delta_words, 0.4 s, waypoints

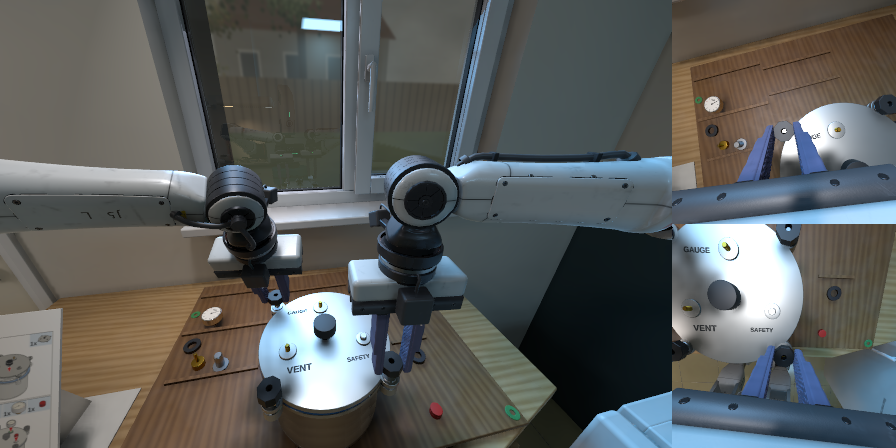R 82 319 220, 0 100 1, 100 0 7, 31. L -122 315 355, -3 91 41, 100 0 7, 31. Base. Camera 513, 0 41 91, 100 0 0

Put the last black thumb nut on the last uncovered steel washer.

R down 6 cw 35 close 31 L down 5 open 11 B500500500
